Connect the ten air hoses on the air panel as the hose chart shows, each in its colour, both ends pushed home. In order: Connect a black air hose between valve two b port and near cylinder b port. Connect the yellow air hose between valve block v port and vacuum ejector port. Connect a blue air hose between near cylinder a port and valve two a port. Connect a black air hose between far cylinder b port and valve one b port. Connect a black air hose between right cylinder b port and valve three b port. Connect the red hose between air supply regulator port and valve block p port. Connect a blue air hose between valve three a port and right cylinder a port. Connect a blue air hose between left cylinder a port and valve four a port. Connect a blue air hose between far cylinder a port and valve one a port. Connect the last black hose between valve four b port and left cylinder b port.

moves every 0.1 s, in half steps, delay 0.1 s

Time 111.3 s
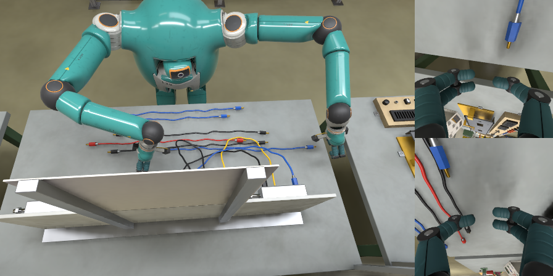C564 R442715331466594498507500400027t500477629i512522630m488522630e392646356 L634713346535593486494517598027t500523629i512478630m488479630e608638425

B491483500
B488476500
B486471500
B485468500
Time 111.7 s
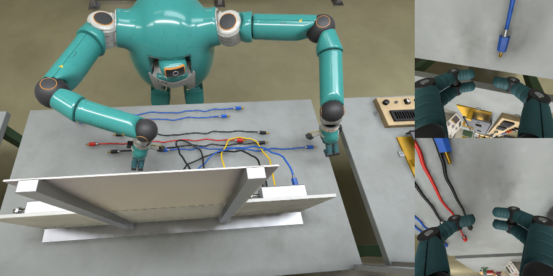C564 R436715334466594498507500400027t500477629i512522630m488522630e385646359 L627714349535593486493517598027t500523629i512478630m488479630e601638428

B484467500
B484467500
B485470500
B487474500
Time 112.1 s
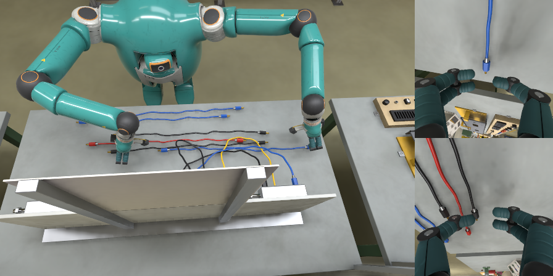C564 R421715340466594498507500400027t500477629i512522630m488522630e371646365 L612713355535593486494517598027t500523629i512478630m488479630e586638434

B490479500
B494485501
B497493500
hold
